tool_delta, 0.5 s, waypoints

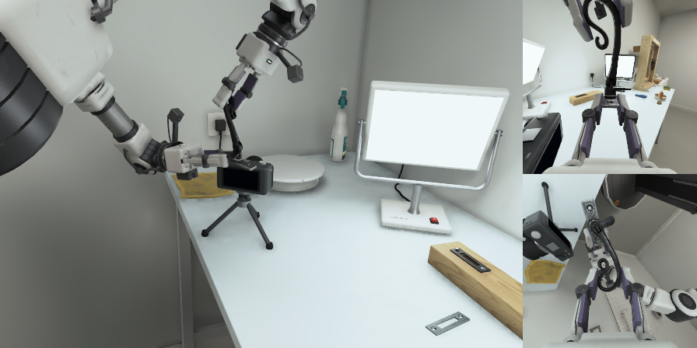R -61 157 834, -55 83 -5, -50 -38 -78, 36. L -65 270 819, 85 -16 -49, -50 -2 -86, 23. Camera 495, 1 35 94, 100 -3 0

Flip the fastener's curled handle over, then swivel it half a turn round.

R566488463483508466498 L500500500499501501477
